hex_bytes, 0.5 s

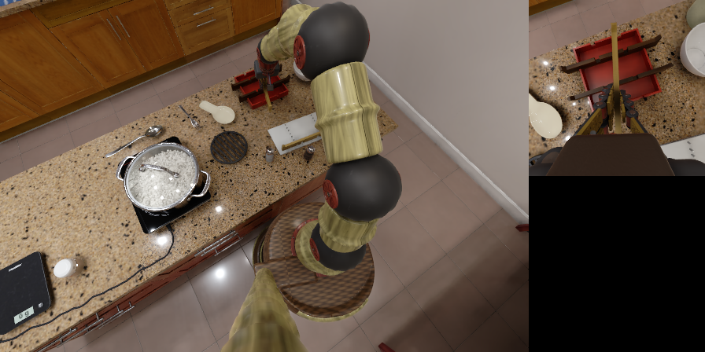R 0 740 738, -7 91 40, 98 -2 20, 10. Base. Camera 853, 0 93 36, 100 0 0

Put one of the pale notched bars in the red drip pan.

A336529A094C80E50FFFF800800800
